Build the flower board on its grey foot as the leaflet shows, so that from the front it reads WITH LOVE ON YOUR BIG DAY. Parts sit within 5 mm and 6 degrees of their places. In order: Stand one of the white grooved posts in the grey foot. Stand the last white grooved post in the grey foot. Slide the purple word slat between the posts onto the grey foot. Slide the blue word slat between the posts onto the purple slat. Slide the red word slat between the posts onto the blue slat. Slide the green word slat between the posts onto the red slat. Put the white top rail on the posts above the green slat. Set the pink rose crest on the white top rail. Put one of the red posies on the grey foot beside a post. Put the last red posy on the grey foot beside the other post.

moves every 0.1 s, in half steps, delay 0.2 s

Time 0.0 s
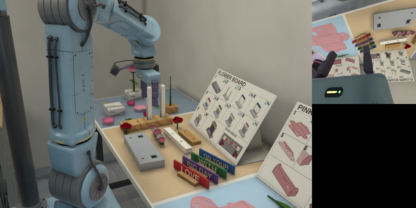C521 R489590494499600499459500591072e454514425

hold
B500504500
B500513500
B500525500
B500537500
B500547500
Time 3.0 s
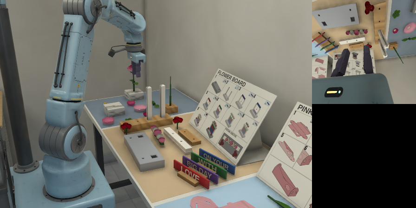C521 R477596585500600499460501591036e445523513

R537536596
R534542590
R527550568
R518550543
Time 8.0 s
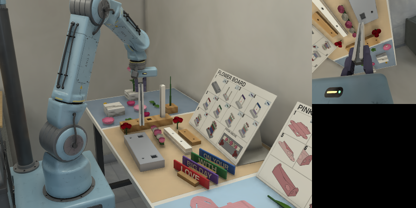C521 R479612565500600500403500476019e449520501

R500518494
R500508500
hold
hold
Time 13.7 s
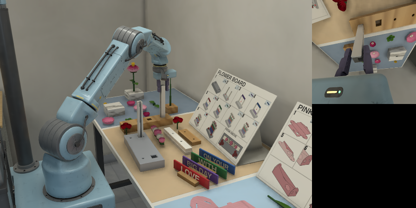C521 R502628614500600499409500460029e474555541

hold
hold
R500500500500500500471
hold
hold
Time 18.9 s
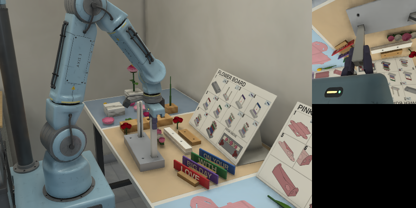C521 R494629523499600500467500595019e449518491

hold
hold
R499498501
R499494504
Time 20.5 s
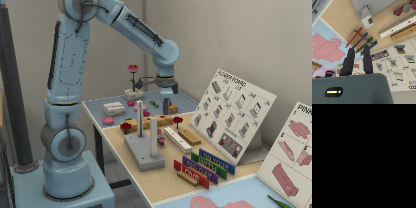C521 R510613515499600500505500600022e450518488

R584540452500556500500
R581544452499556499500
R580552454499554499500
R579560455500554500500
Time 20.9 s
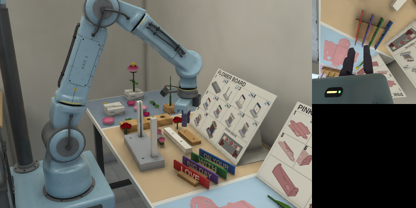C521 R526620506499600500542500591022e462522491

R565562462500544500500
R541558475500528497500
R521546489500516497500
R508528497
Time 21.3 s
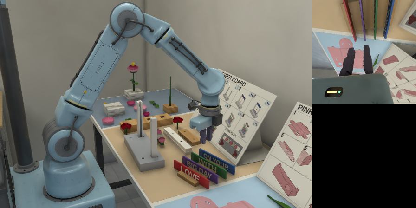C521 R544634496499600500575501566022e481532495

R500514500
hold
hold
hold
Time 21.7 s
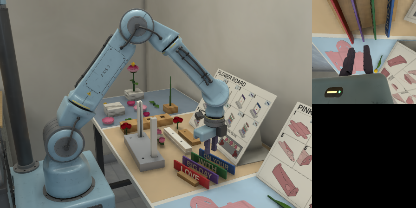C521 R545639495500600500578500562022e484534495

R496518504
R490540508500500500493
R485562511
R484574512
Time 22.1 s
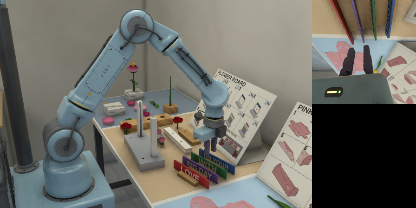C521 R545642496500600500578500563022e486536496

R489576509
R496566502
R497544497501500501500
R497524497
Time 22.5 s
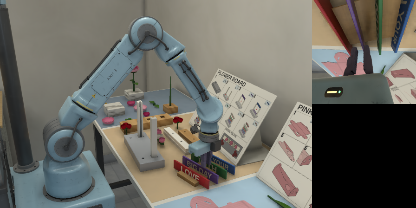C521 R542658498500600500578500563015e493543499

R497510497
hold
hold
hold
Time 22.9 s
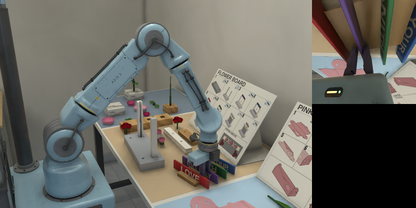C521 R541663497499600500578500563015e495544498

R500500500500500500485
hold
hold
hold
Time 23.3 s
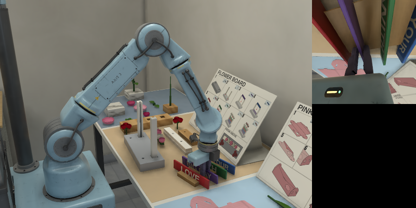C521 R541663497500600500578500563005e495544498

hold
hold
R500488500
R500470500
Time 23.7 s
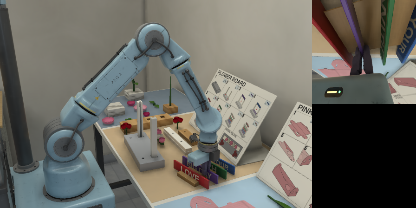C521 R541663497499600500578500563005e495544498

R496446504
R489426509500502500500
R474416520500506500500
R458416532500508500500
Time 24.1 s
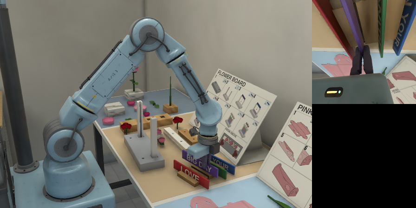C521 R540652498500600500578500562005e488538498

R445420542499510501500
R438424547499512501500
R436430550500512500500
R434434551500512500500
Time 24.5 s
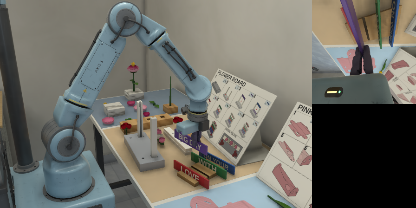C521 R529634506500600500583500556005e470527500

R433436553500514500500
R430438553500514500500
R429440554501514501500
R428444556501514501500
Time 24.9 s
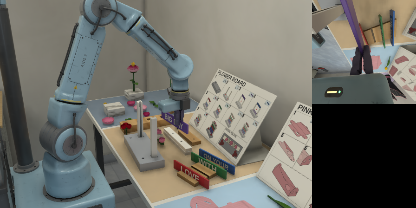C521 R514620518500600500588500547005e452520497

R426450557499514501500
R423458557499514501500
R434476551500512500500
R452502538501510501500
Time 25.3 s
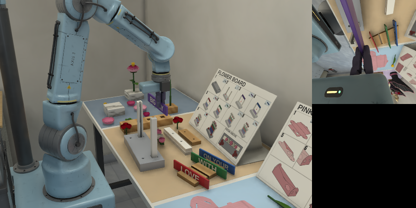C521 R498609530500600499593501537005e440516490

R471520523501506501500
R489522509
R497514500
hold
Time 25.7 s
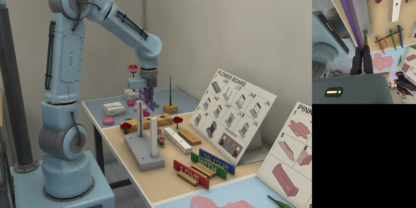C521 R491611535500600500594501533005e439516491

hold
hold
R501508501
R500518500
R500522500
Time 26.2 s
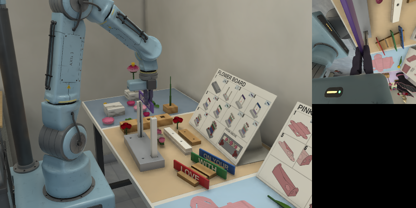C521 R491612535500600500594500533005e439516491

R500522500
R500526500
R500534500
R500554500
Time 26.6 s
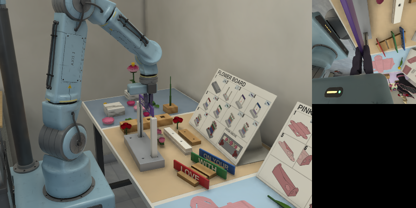C521 R491617535499600500594501533005e441517494

R500572500
R500582500
R501584499
R500582500
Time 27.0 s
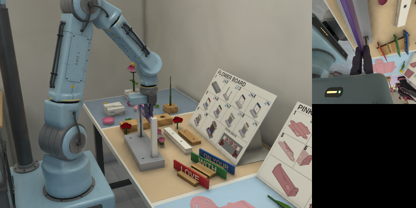C521 R491630535499600500594501533005e447520503

R499580499
R499572499
R500560500
R500542500
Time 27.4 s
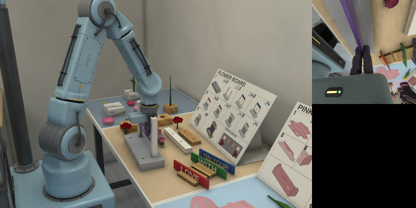C521 R491648535499600499594501533005e457527514

R500524500
hold
hold
R501500501
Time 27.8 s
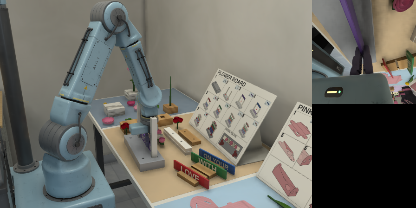C521 R491655535500600500594500533005e462530517

hold
R500500500
hold
R500500500500500500510
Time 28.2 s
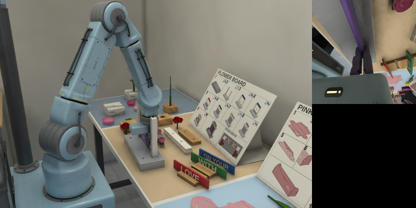C521 R491655535500600500594500533005e462530517

hold
hold
hold
hold
R503498500
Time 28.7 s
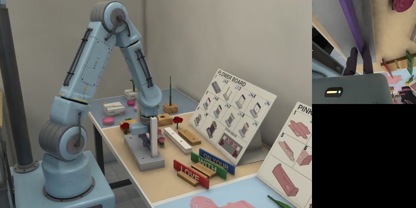C521 R491655535500600500594501533016e462530517

R504494501
R504482501
R501464501
R500438500
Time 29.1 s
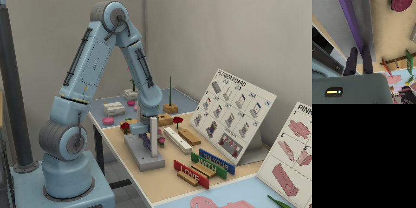C521 R492654535499600500594501533016e461529516

R500416500
R500408500
R504414501499500499506
R530432506499496499500
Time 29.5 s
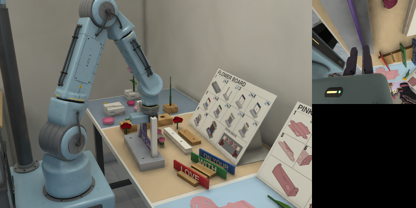C521 R492639535500600500594500533016e450522507

R560448511500492500500
R587466512500490500500
R599478507500490500500
R603490499500488500500
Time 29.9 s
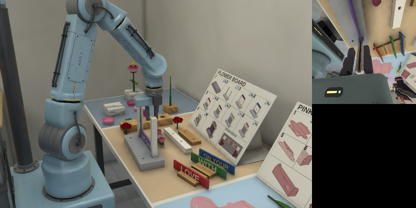C521 R501625537500600500593500537022e450521504

R604496492500486500500
R604500481500486500500
R602506471500488500500
R596510463500488500500
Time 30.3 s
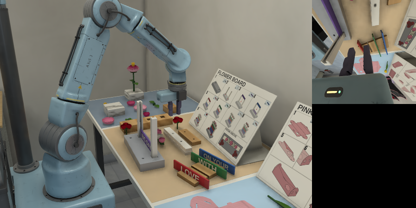C521 R523623536499600500589501546022e464527509

R593514455499486499500
R585518445500486497500
R581522438501488499500
R576528431500488500500
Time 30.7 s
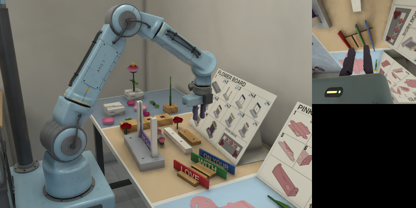C521 R544625527499600499584501554022e478534508

R568536432500490500500
R550542445500492500500
R532546462500494500500
R515538481
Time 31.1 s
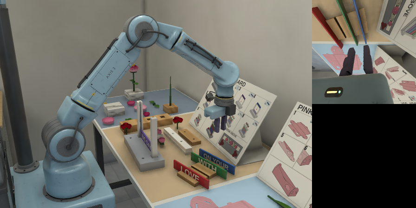C521 R560632513499600500579501561022e491542502

R504526493
R500512500
hold
hold
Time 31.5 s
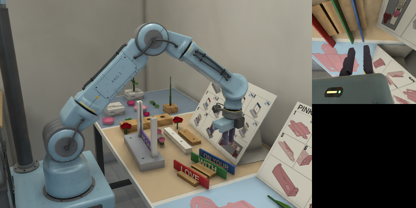C521 R563639509499600500578501563022e495545502

R494518503
R490538508500500500493
R486558512
R484570512
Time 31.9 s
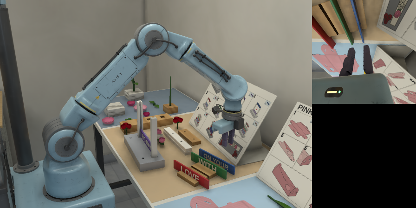C521 R562642510499600500578501563022e496546503

R488574508
R494564503
R497544497
R497524497
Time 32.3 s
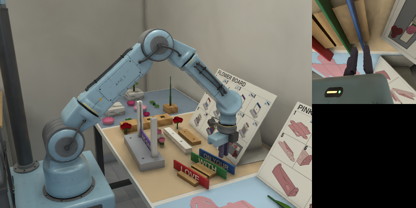C521 R560657512499600500578501563015e500552505

R499510499
hold
hold
hold
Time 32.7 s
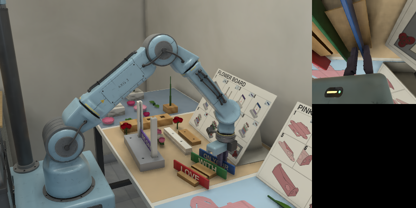C521 R559662511499600500578501563015e501554505

R500498500500500500485
hold
hold
hold
hold
